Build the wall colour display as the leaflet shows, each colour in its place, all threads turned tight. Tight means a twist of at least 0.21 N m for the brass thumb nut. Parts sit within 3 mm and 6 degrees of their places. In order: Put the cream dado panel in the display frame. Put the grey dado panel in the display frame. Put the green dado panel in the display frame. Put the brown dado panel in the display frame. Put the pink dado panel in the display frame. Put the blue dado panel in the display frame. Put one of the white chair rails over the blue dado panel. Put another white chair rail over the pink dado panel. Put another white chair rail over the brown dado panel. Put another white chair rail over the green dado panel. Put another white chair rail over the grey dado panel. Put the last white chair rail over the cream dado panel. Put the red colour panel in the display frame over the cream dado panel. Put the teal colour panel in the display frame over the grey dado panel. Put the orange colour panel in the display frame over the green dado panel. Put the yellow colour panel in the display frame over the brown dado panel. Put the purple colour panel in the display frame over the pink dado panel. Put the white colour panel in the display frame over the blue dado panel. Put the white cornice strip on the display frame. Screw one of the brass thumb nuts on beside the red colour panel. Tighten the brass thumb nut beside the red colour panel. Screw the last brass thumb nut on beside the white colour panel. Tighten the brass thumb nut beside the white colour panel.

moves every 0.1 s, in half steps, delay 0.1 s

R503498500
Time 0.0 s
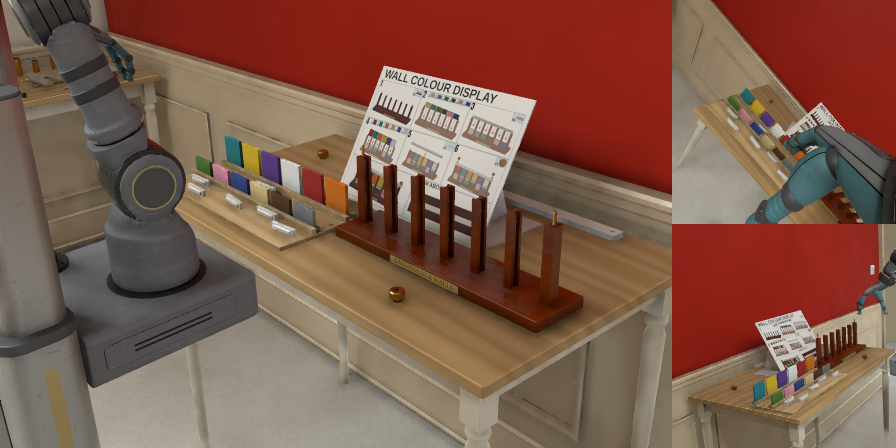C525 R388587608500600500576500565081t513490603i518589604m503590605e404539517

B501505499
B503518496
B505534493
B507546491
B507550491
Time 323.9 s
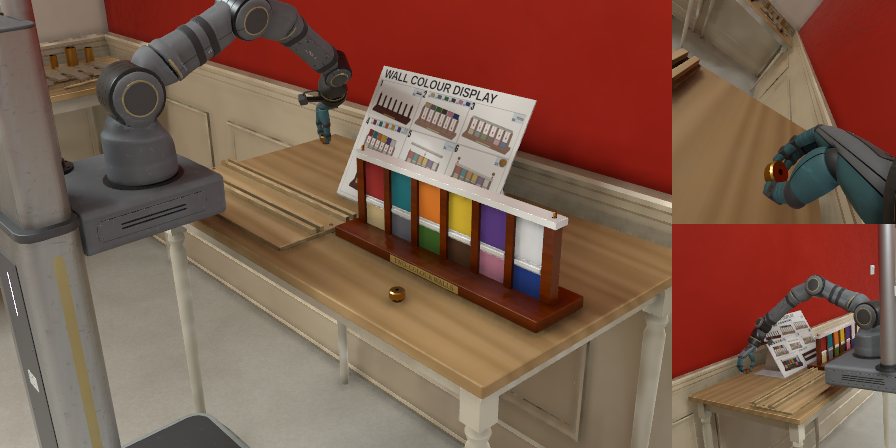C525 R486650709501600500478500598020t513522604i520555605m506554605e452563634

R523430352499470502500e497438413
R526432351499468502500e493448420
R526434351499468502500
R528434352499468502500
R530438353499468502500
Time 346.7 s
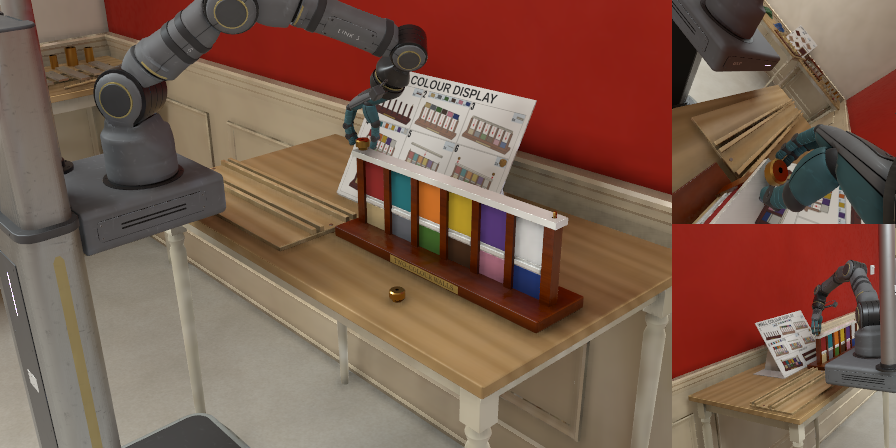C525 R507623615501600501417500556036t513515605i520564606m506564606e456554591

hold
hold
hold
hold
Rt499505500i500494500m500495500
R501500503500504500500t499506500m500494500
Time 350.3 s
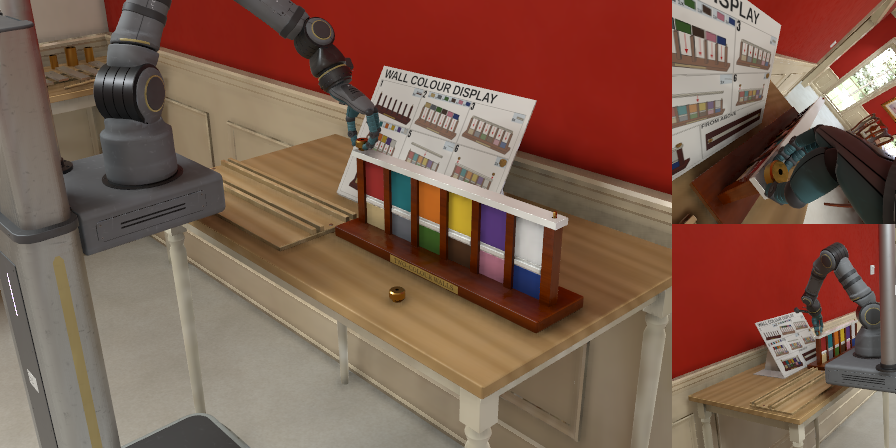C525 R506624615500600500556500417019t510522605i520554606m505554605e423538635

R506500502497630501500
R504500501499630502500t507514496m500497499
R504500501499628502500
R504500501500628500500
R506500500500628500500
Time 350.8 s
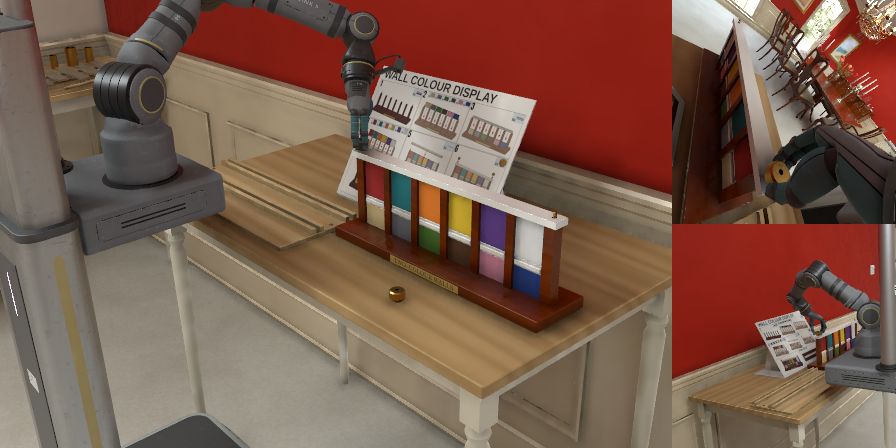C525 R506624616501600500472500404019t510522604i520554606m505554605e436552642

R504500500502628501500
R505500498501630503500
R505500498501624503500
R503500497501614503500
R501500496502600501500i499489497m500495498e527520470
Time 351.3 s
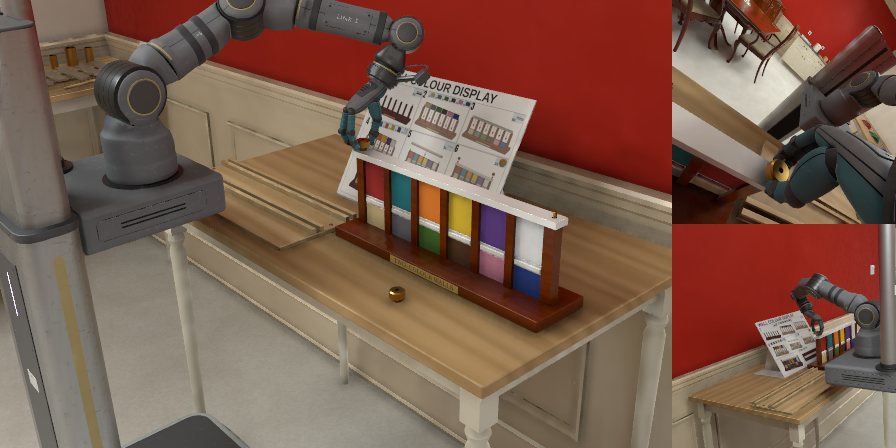C525 R506624616501600499403500477019t512524604i520556606m505555605e455565631

R500500496502570501500e513518490
hold
R500500496502512501500
hold
hold
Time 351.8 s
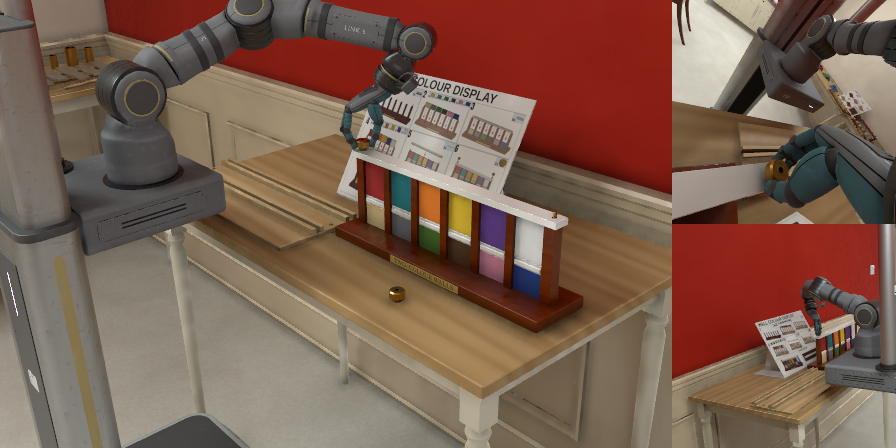C525 R506624616501600499401501516019t512523604i521556606m505555605e457567630

R501500498500500500500
hold
hold
hold
R501500496499496502500t504511497i498491498m500496499
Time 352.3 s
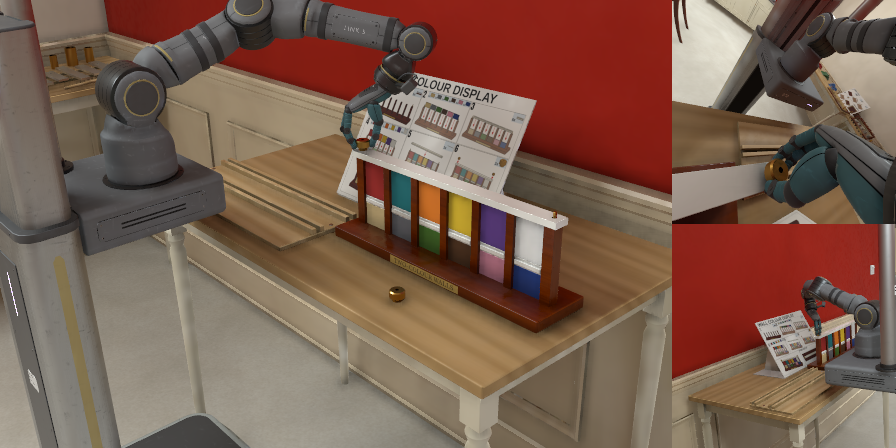C525 R506624616501600500401501517019t513523604i521556606m505555605e457567629

R501498496499492502500t502505499i499496499m500498500
R501498496499490502500t500499500i501500500m500501500
R501500496500480500500i500501500
R501500496500444500500t500498500i500501500m500502500
R501500498500402500500t500498500i500502500m500502500
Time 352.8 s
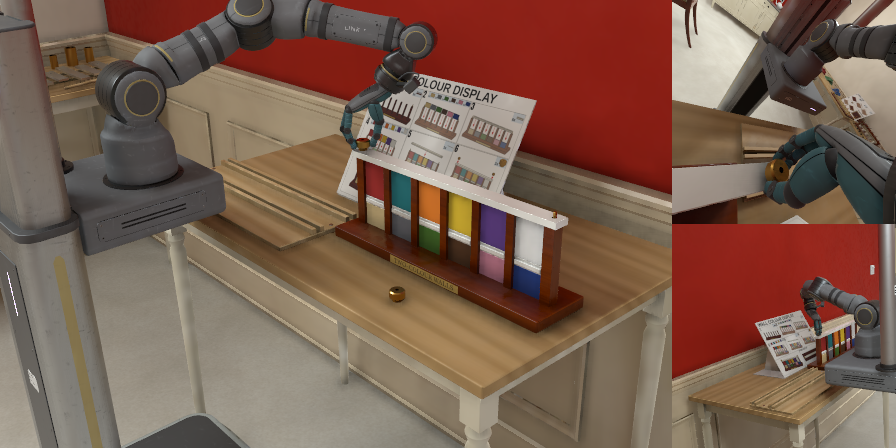C525 R507624616501600499400501504023t512522604i521558606m505557605e456567630

R500500500499372502500t500496500i500503499m500503499
R500500500499360502500t500494500i500507499m501506499
R500498500499358504500i499505499m501506499
R499496502497358501500m501504500
R499496502497358501500i499500500
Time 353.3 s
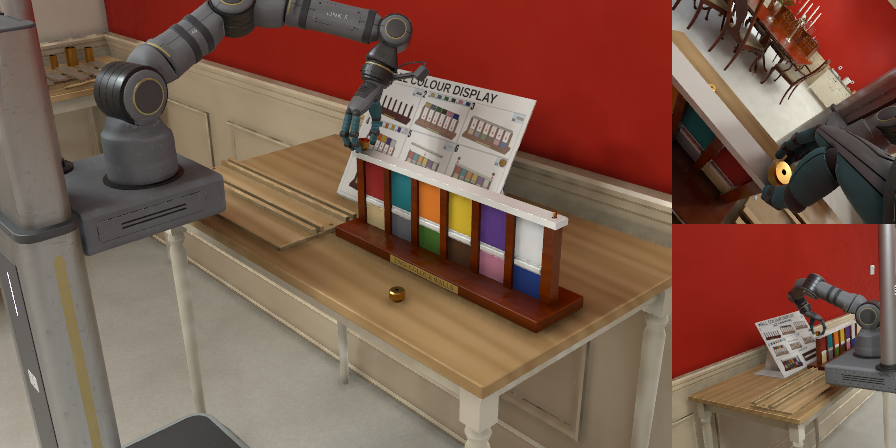C525 R507624615501600500434501425035t512516604i520564605m505564605e447562640

R500498500497358501500
R500500500497358501500i500499500
R500500500497358501500m500499500
R497500501498358499500
R497500501500358500500
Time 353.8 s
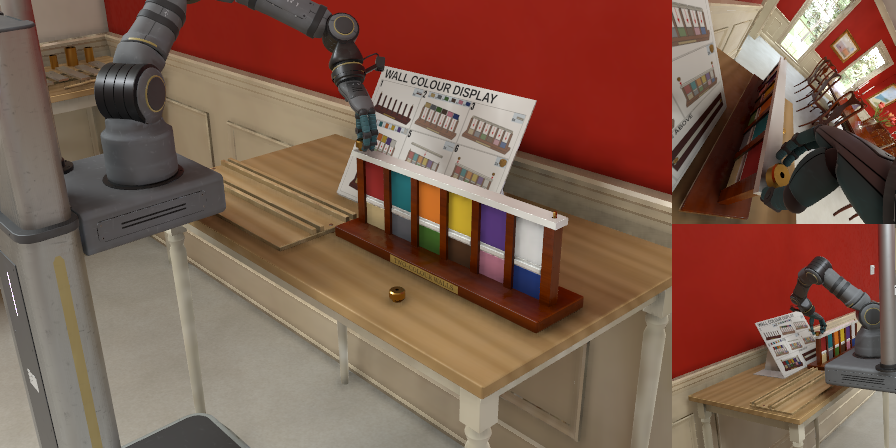C525 R507624615500600500534500406036t512516604i520564605m506564605e426546643

R497502501500358500500
R499504502501364503500
R500502500500390500500
R502498501501422498500
R502496501501446498500
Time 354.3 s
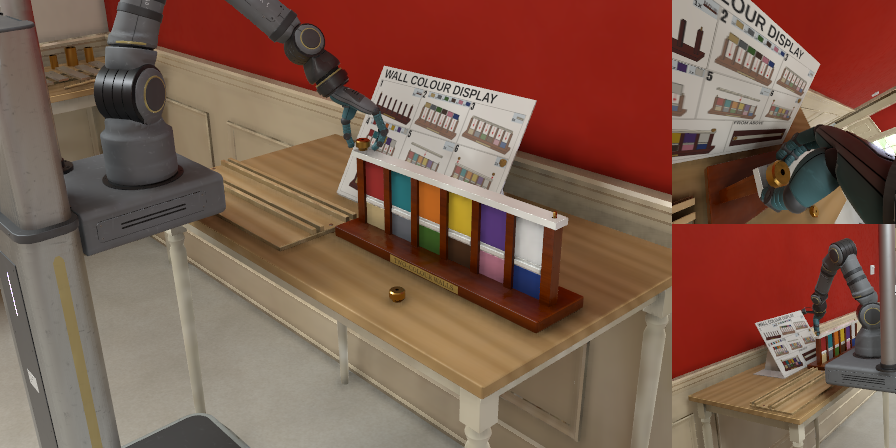C525 R506624616499600499597501475035t512516604i520564605m506564605e418530621

R500498500502456501500
R501498498502458501500
R501496498500458500500
R501496498500456500500
R502498501500452500500e510502459
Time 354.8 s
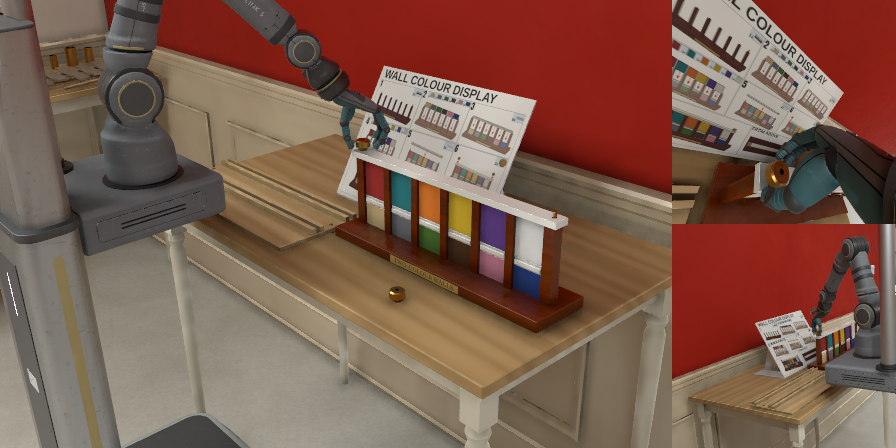C525 R506624616500600499599500512035t512516604i520564605m506564605e420528604

R502498501502448501500
R503498503502446501500
R504496501503446499500
R502498501501440498500
R502500501500414500500
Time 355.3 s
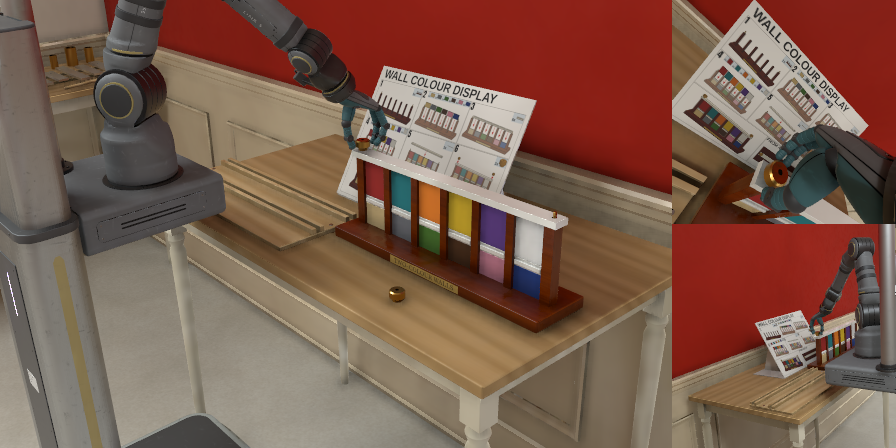C525 R506624616500600499589501546035t512516604i520564605m506564605e423529599

R502500501500386500500
R503500499502366501500
R501500498502360501500
R499502497499360502500
R499502497499358502500
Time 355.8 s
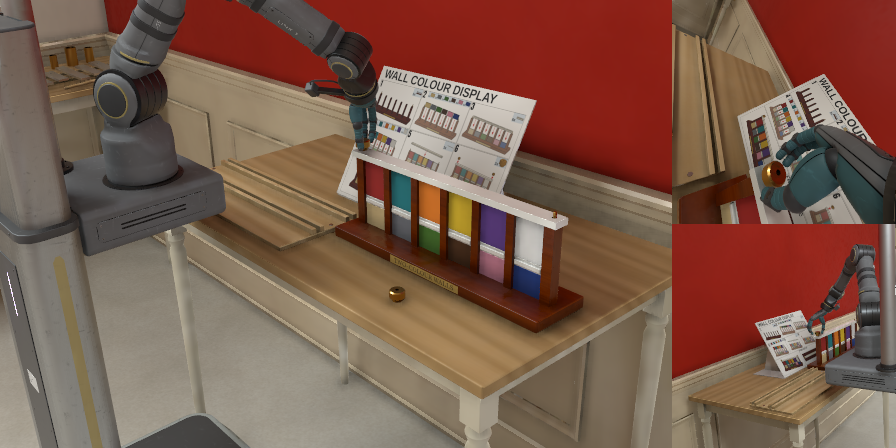C525 R507623616501600500510500599035t512516604i520564605m506564605e439538589

R499504497497358501500
R501502498497358501500
R500502500497360501500
R500502500497370501500
R500502500497412501500
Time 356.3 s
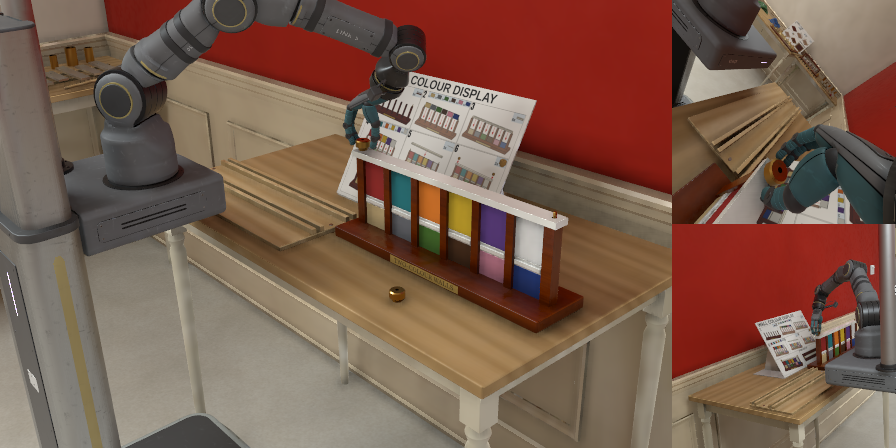C525 R507624616501600501419500558035t512516604i520564605m506564605e456554592

R500502500497456501500
hold
R500500500
hold
Rt500503500i500497500m500497500
R500500500500502500500t500504500i500495500m500496500
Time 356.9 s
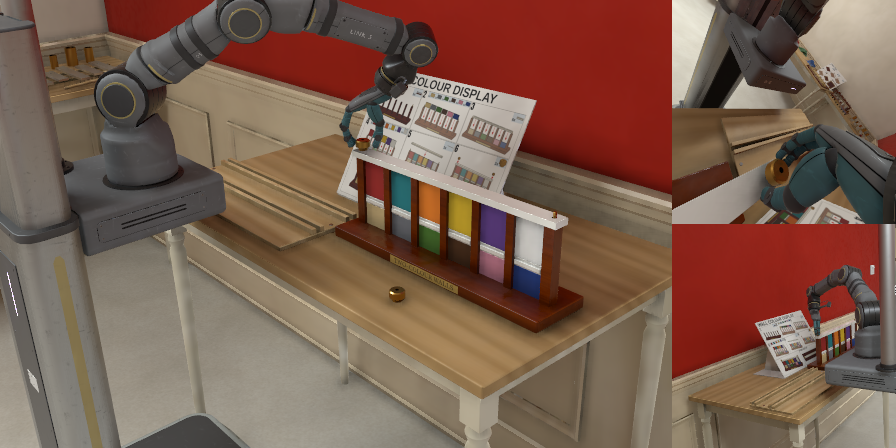C525 R507624616500600500409500542035t512516604i520564605m506564605e458556594

R500500500500504500500
R500500500500508500500t500504500i500495500m500496500
R500500500500514500500t500503500i500495500m500496500
R500500500500522500500t500503500i500501500m500496500
R502500501500536500500t500503501i500501500m500501501
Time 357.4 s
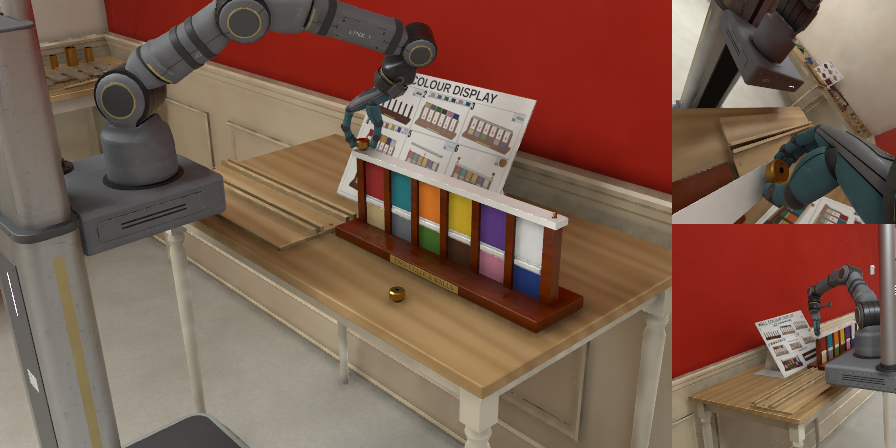C525 R506624616500600500412500547025t513521604i520558606m506558605e457556593

R503500499500568500500t500503500m500502500
R503500499500600500500t500504500
R500498500500620500500t500505500
R500496500500628500500t501503499i500498499m500498499
R498498499500630500500t502507498i499495499m499495499
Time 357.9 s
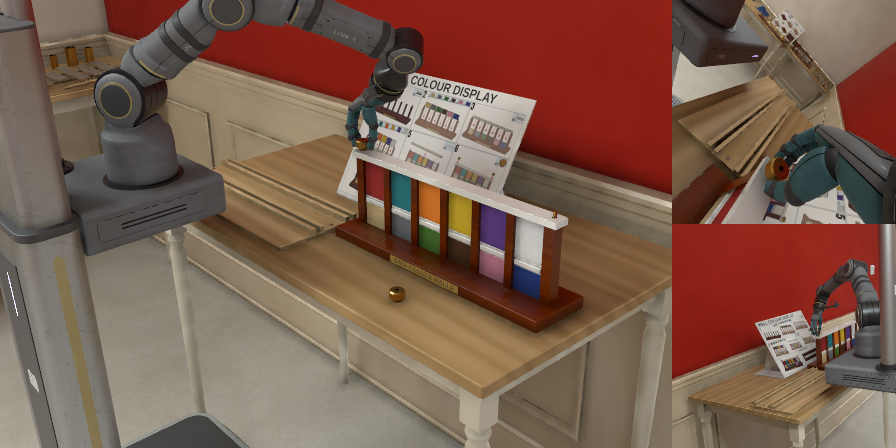C525 R507624616500600499447501585024t511523605i520560606m506560605e451549589

R498498499500630500500t503512496i499493498m499493498
R497498501501630498500i499494499
R497498501501630498500t504513496m500497499
R497498503500630500500
R499498504500624500500m500499500
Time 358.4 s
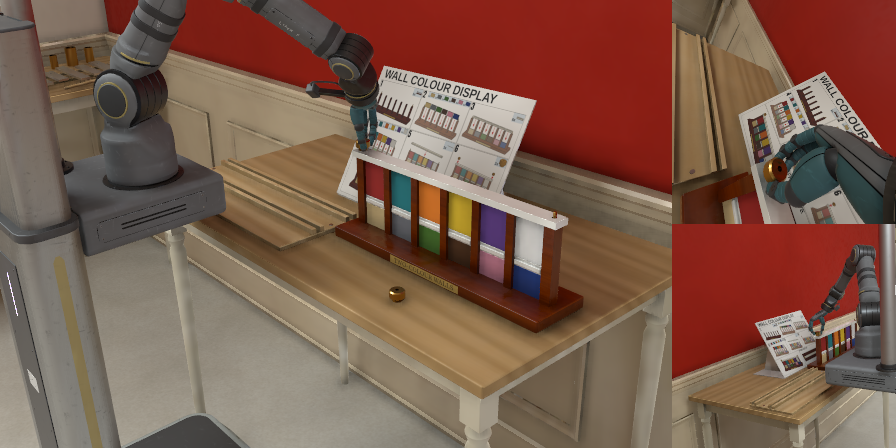C525 R507624615500600499541501591020t510524604i520558605m505554604e434534591

R498498506500606500500t505512497i499494499
R498498506498586499500
R500500506498572499500
R500500506498566499500
R502500507499560497500
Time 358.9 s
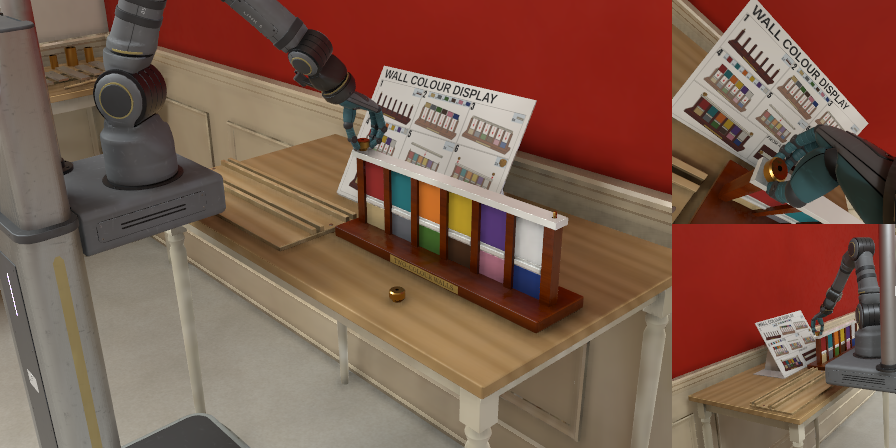C525 R506624615499600499593501537019t510524604i520558605m505554604e422529599

R502498507501554498500
R503498508501550498500
R504498506500550500500e492502553
R504500506498556499500
R506500507498576499500t507512497e498514572
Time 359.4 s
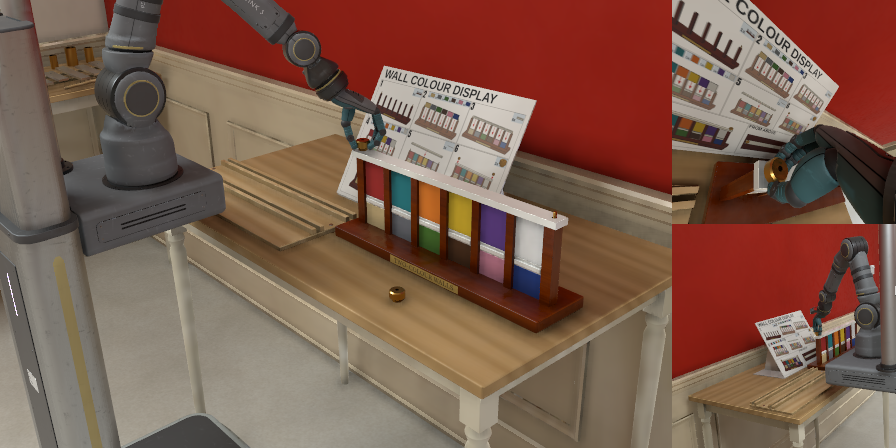C525 R506624615499600500600501496019t509524604i520558605m505554604e419528609

R506498507496596499500e503524587
R507496505496614499500e514534596
R509496506497624497500e528546599
R507498505497628497500t507512497
R507500503496630499500
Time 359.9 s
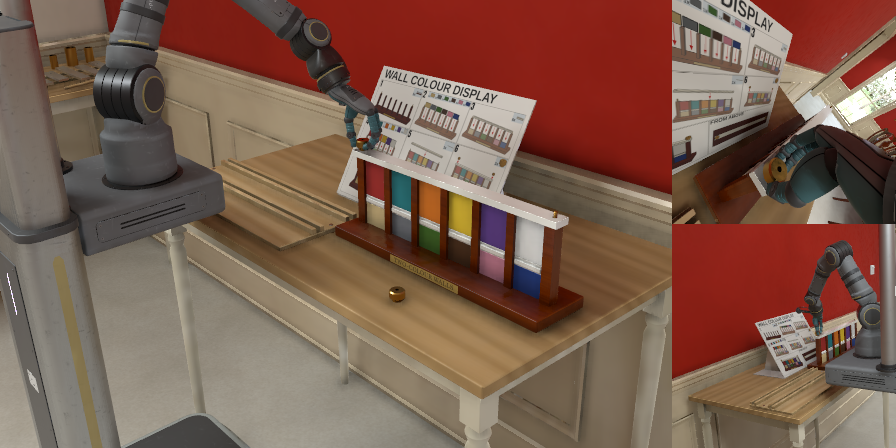C525 R506624615499600501573501431019t510523604i520557605m505554604e421533626

R506500500497630501500t508513497i500496499m500499500
R506500500500630500500
R507500498500630500500i500497499
R505500498500630500500t508514496
R506500496499630502500
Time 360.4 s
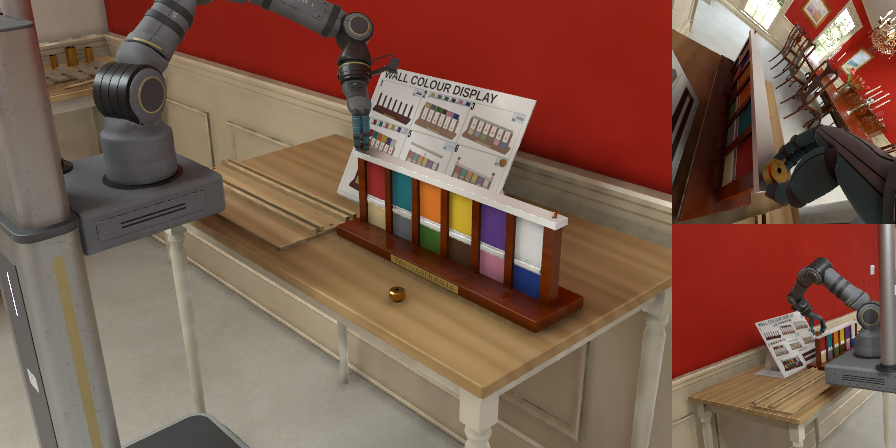C525 R506624616501600500484500401020t510522605i520556605m505553604e435548640

R506500496499630502500
R505500493499630502500t509514496i499496499
R504500491500628500500
R502500490500614500500
R502498490499600502500
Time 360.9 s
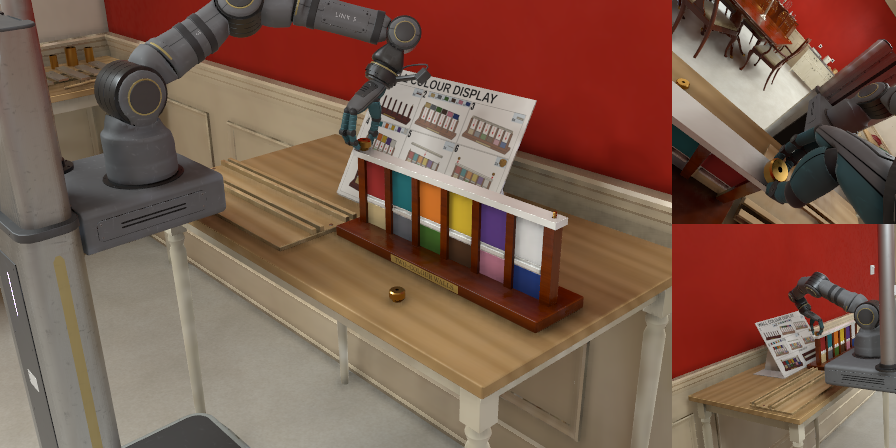C525 R507624617501600499406500466020t510523604i519558605m505554604e454563631

R498500489499586502500e521522480
R498500489500564500500e511524500
Re503518510
hold
hold
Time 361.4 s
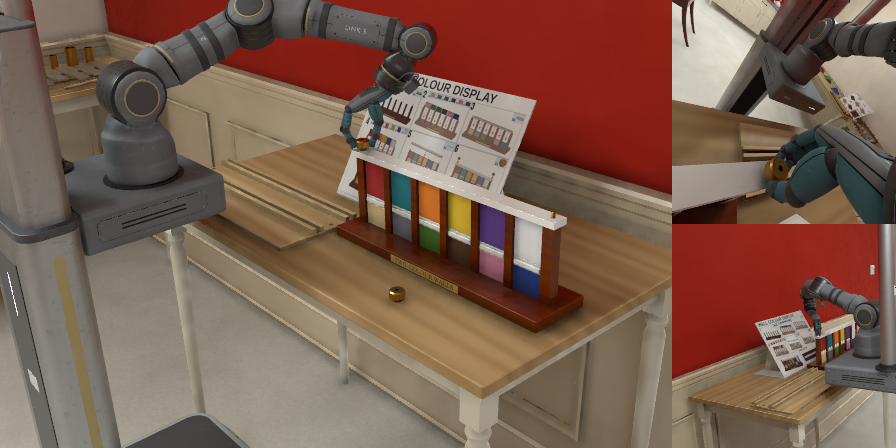C525 R507624616501600499401501515020t511524604i519559605m505555604e457567629

Ri500493499m500497499
R501500498500500500500
hold
hold
hold
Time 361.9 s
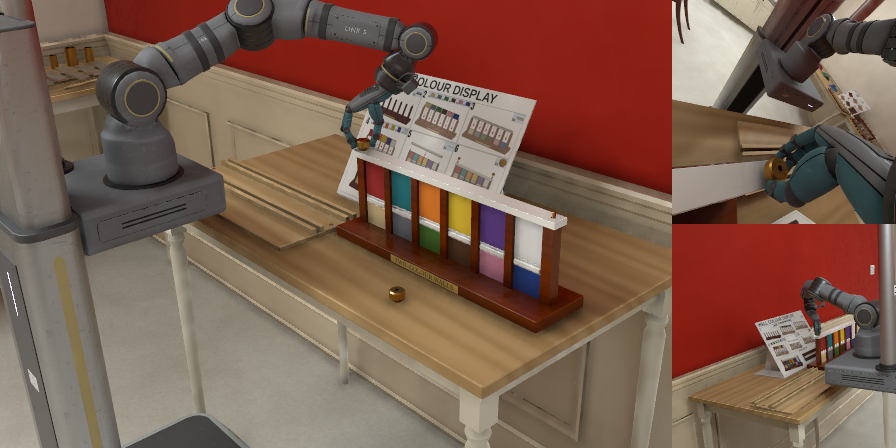C525 R507624617501600500401501516020t512524604i520558606m504554604e457567629

hold
R499498491499498502500t505510498i499495499
R499498491499494502500t502504500i500498500m500499500
R499500491499492502500t500499500i500501500m500501500
R499500491499482502500t500499500i500501500m500501500
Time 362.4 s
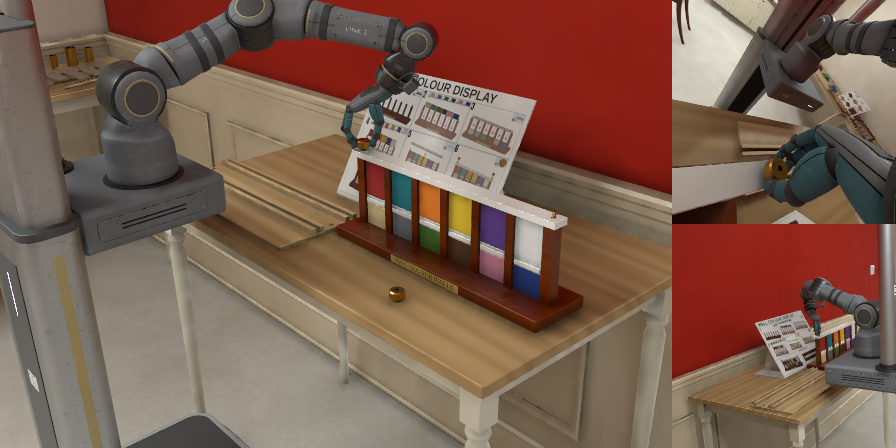C525 R507624617500600500401500514021t512523605i520559606m504554604e457568629

R497500490500446500500t501499500i500503500m500502500
R499500497500402500500t502499500i500503500m500502500
R500500500500372500500t501495500i500505500m500504500
R499498502499360502500t501494499i500503500m501506500
R499498502499358502500
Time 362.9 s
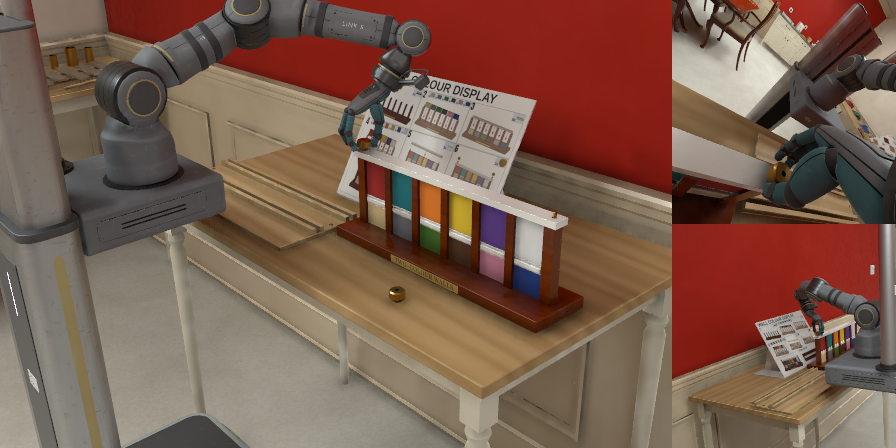C525 R507624615501600500409501458030t512518605i520563606m504559605e451565637

R499496502497358501500t500498500
R500498500497358501500
R500498500498358499500
R498498499498358499500
R497498501498358499500m500500501
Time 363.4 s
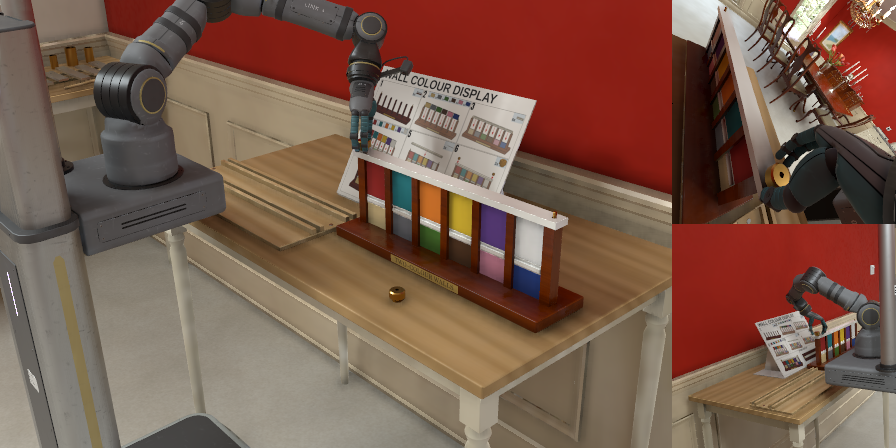C525 R507624615500600500492500400036t512515604i520564606m505563605e430550645

R499500502497356501500
R499500502499356502500
R499502502501358503500
R499504502502364501500
R499502502503392499500
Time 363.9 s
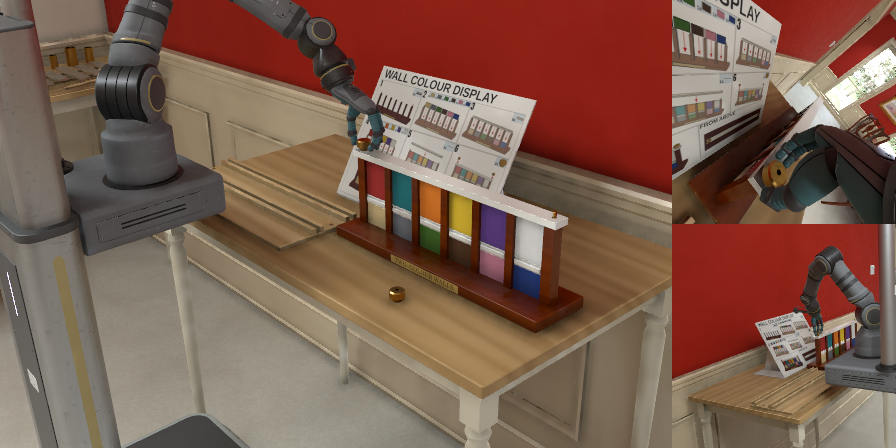C525 R507624615499600499584501445036t512515605i520564606m505564606e418533626

R502498501501422498500
R502496501501444498500
R502498501500454500500
R500498500502456501500
R500498500502456501500
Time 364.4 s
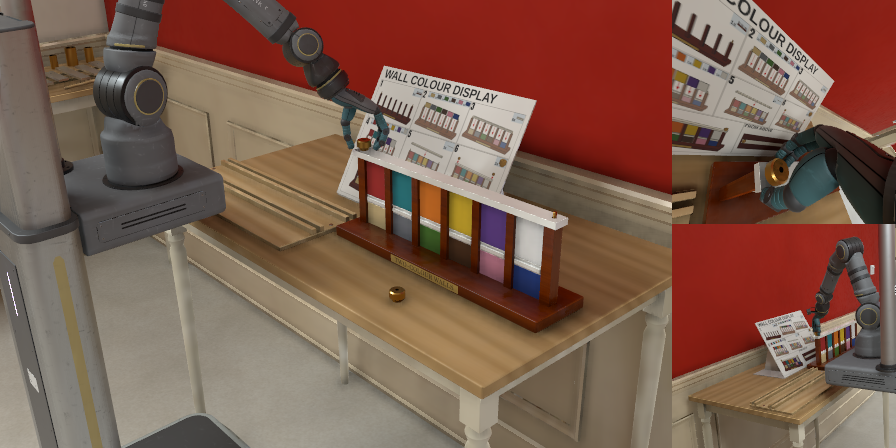C525 R507625616499600499600501497036t512515605i520564606m505564606e420528609

R501496498502454501500
R500496500500452500500e508500458
R502496501500448500500
R501498503503446499500
R504498501503446499500
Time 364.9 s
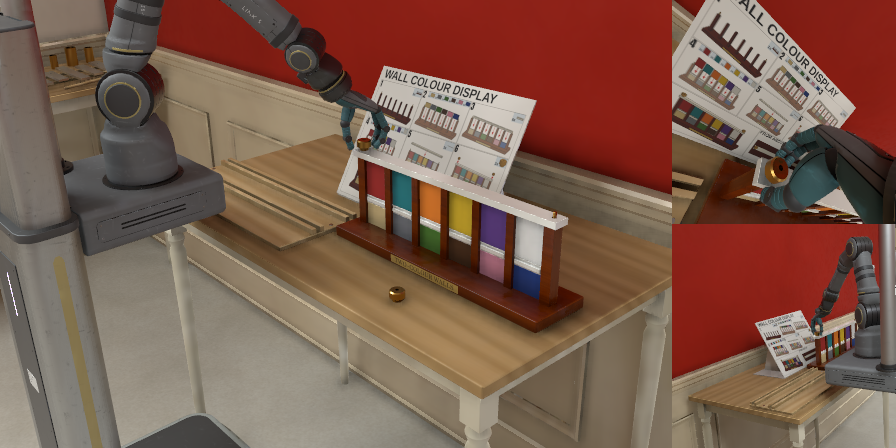C525 R506624615499600498596501528036t512515605i520564606m505564606e421528601

R504498501503438499500
R502500501500412500500
R502500501500384500500
R503500499502366501500
R501500498502360501500
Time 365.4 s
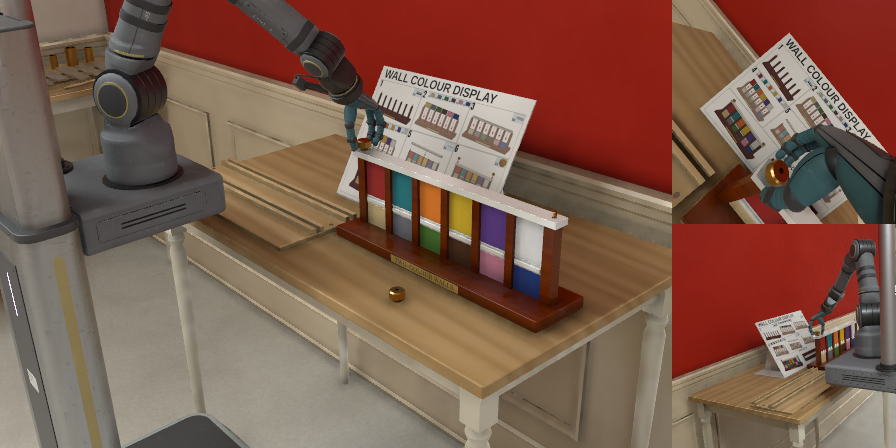C525 R507624616500600499557501582036t512515605i520564606m505564606e432533591

R499502497499360502500
R499502497499358502500
R501502498499358502500
R501504498499358502500
R501504498497360501500
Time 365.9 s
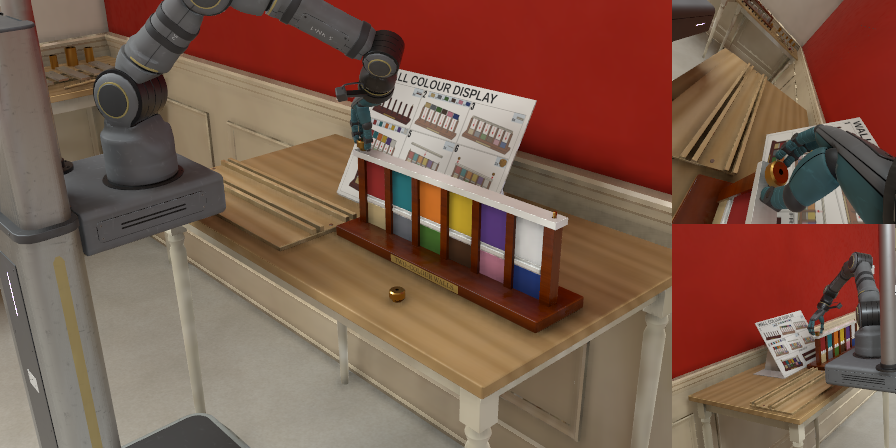C525 R507624616500600500466500594036t512515605i520564606m505564606e447545587

R500502500497374501500
R500500500497416501500
hold
hold
hold
